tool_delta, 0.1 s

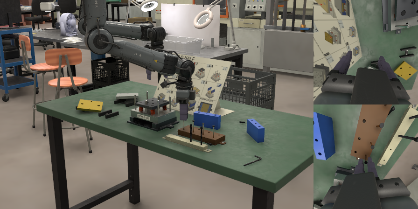R 102 541 1622, 0 100 1, -22 0 -98, 15. L -6 452 1998, 0 100 0, -90 -1 -43, 80. Base. Camera 622, -1 29 96, 100 2 0

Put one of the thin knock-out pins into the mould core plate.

R500500500500500500485 L500500500 B500500500
